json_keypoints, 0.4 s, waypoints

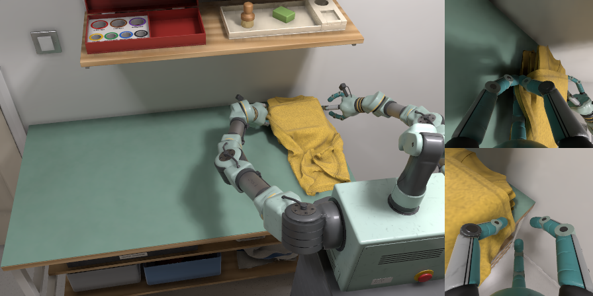R 816 -146 810, 68 48 -56, 39 -88 -28, 45, tips 0 -31 147, 26 15 147, -26 15 147. L 783 131 820, 59 -51 -62, 52 -34 78, 0, tips 0 6 147, 5 -2 147, -8 -6 148. Base. Camera -551 503 1993, 70 -11 -70, -14 -99 1
{"right": {"points": [734.6, -203.9, 876.6, 803.2, -117.6, 819.1, 828.6, -174.7, 800.6], "thumb": [0.0, -30.7, 146.8], "index": [26.5, 15.0, 146.7], "middle": [-26.4, 15.3, 146.8]}, "left": {"points": [712.0, 192.1, 894.3, 788.2, 127.1, 827.4, 777.7, 133.9, 811.8], "thumb": [0.0, 6.1, 147.5], "index": [5.3, -2.4, 147.2], "middle": [-8.2, -6.0, 148.0]}, "base": [0.0, 0.0, 0.000]}

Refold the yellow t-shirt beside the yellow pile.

{"right": {"points": [733.4, -200.7, 866.8, 801.8, -114.0, 809.4, 827.2, -171.7, 790.3], "thumb": [0.0, -31.0, 146.9], "index": [26.9, 15.1, 146.8], "middle": [-26.8, 15.9, 146.9]}, "left": {"points": [711.6, 192.0, 894.0, 797.7, 120.3, 842.2, 768.1, 140.6, 797.1], "thumb": [0.0, -21.2, 127.9], "index": [-25.7, 14.9, 118.2], "middle": [25.6, 15.1, 118.2]}, "base": [-0.1, -0.2, 0.000]}
